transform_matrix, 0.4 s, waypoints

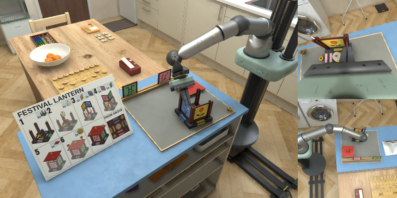R 763 130 124, 12 68 -73, 98 -18 0, 2. Base. Camera 1401 706 858, -44 -62 -65, -82 58 1
matrix: 0.134 0.983 0.123 0.763 0.714 -0.182 0.676 0.130 0.687 -0.003 -0.727 0.124; gripper: 0.002
base: 0.000 0.000 0.000

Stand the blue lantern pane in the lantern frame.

matrix: 0.130 0.983 0.127 0.763 0.710 -0.182 0.681 0.130 0.693 0.002 -0.721 0.124; gripper: 0.017
